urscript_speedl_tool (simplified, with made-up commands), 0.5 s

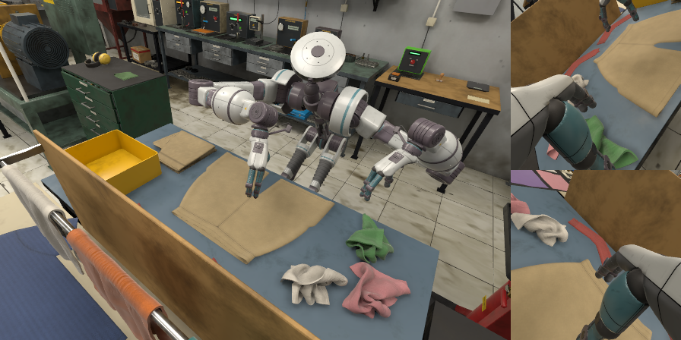R 44 650 770, 0 100 1, -24 1 -97, 109, tips 22 -5 154, 30 123 155, 6 126 154. L 493 640 750, 1 100 0, 86 0 50, 108, tips 22 4 154, 30 -123 155, 6 -126 154. Base. Camera 825, 3 61 79, 100 -5 0

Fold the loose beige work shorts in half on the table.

right: speedl(in_tool([0.014, 0.128, 0.039, -0.01, 0.01, -0.56]), a=5)
right: rq_move(54)
right: set_thumb([0.000, 0.017, -0.001])
right: set_index([0.000, -0.017, 0.000])
right: set_middle([0.000, -0.019, 0.000])
left: speedl(in_tool([0.066, -0.043, 0.047, 0.00, 0.02, 0.57]), a=5)
left: rq_move(52)
left: set_thumb([0.000, -0.014, 0.000])
left: set_index([0.000, 0.014, 0.001])
left: set_middle([0.000, 0.019, 0.000])
set_base([0.000, 0.000, 0.000])
